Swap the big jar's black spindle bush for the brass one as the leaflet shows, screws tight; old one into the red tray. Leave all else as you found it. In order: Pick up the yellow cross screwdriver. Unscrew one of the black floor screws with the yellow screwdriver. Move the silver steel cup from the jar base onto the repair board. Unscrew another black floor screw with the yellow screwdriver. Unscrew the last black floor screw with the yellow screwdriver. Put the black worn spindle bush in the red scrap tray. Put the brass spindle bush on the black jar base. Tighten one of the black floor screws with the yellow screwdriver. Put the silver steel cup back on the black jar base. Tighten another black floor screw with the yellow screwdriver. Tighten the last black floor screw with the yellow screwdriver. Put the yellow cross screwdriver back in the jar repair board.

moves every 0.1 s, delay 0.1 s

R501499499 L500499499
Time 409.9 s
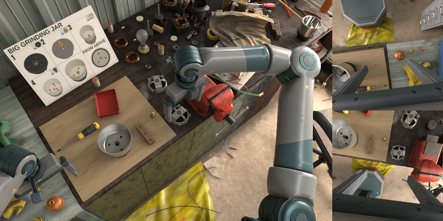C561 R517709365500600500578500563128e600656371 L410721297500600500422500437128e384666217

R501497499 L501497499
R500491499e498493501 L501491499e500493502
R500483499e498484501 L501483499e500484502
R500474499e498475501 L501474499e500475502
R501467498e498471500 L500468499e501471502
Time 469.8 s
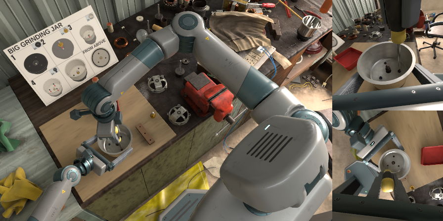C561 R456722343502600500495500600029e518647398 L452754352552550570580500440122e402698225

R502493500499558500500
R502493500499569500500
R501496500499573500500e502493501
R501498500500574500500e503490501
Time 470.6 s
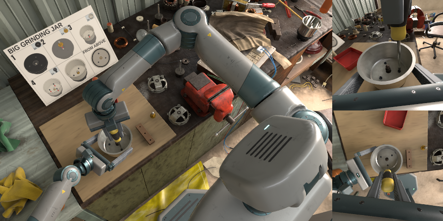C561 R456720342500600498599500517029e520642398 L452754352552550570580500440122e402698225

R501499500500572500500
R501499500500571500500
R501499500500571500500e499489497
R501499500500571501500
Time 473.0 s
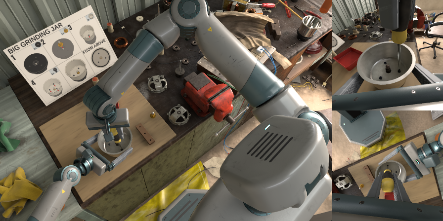C561 R455722343499600503404500470029e518626392 L452754352552550570580500440122e402698225

R501503500500425500500
R501503500500424500500
R502503500499424500500e504517509
R502503500499425500500
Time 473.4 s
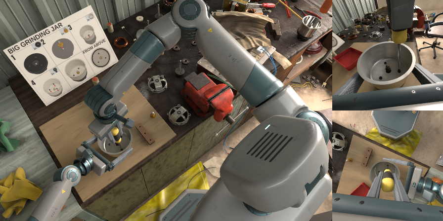C561 R455722343498600501459500409029e519631395 L452754352552550570580500440122e402698225

R502503500500425500500
R502503500500424501500
R502503500500425500500
R502503500500426500500e501516505
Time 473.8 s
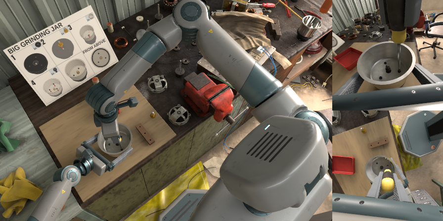C561 R455722343498600499541500409029e520635397 L452754352552550570580500440122e402698225

R502503500500426500500
R502503500500426500500 L501499500
R502503500500425500500
R502503500500425500500e499513502
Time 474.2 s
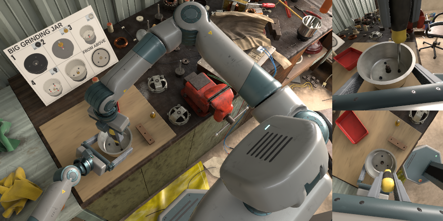C561 R456722342499600498598500479029e520639398 L452754352552550570580500440122e402698225

R502503500500424500500
R502503500500424500500
R502503500500424500500
R502503500500424500500
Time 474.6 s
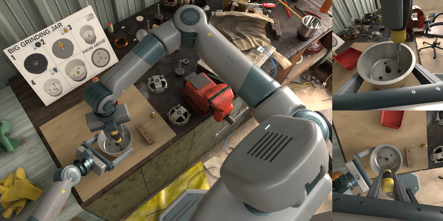C561 R456722342501600499586500551029e519642398 L452754352552550570580500440122e402698225

R502503501500425500500e497510499
R502503501500425500500
R502503501500426500500
R501502500500443500500
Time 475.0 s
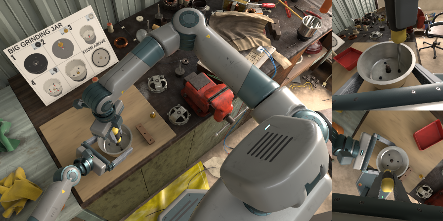C561 R456722343502600500519500598029e519644398 L452754352552550570580500440122e402698225

R501501500500468500500
R501497500500505500500
R502494500500537500500e502494501
R502492500499559500500e503490501
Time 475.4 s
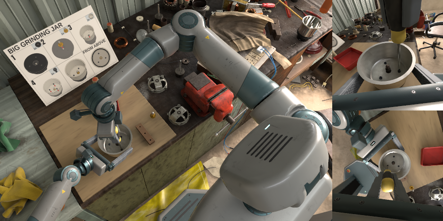C561 R456722343502600500508500600029e518645398 L452754352552550570580500440122e402698225

R502493500499569500500
R502496499499573500500
R501498499500574500500
R501499500500574500500
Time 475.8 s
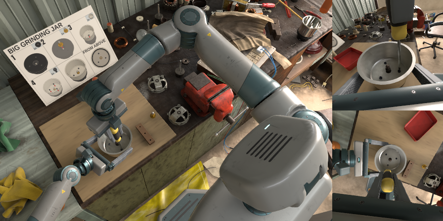C561 R456720343501600498578500563029e520641398 L452754352552550570580500440122e402698225

R501499500500574500500e501490499
R501499500500574500500
R501499500500574500500
R501499500500574500500
